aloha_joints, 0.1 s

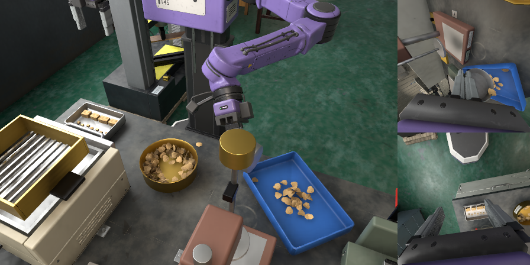R joints 141 38 59 111 97 99 -151, 429 -133 247, 0 0 -100, 0 100 0, 94. L joints 82 61 96 96 10 91 -69, 653 417 143, 61 47 -64, -75 7 -66, 5. Torso joints 738. Camera 1101 538 668, -64 -32 -70, -42 91 -3
[1.432, 1.067, 1.668, 1.677, 0.173, 1.582, -1.196, 0.06, 2.455, 0.672, 1.031, 1.932, 1.687, 1.726, -2.643, 1.00, 0.738]

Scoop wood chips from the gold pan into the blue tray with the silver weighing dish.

[1.450, 0.913, 1.603, 1.693, 0.044, 1.660, -1.144, 0.05, 2.454, 0.673, 1.031, 1.934, 1.687, 1.725, -2.643, 1.00, 0.739]
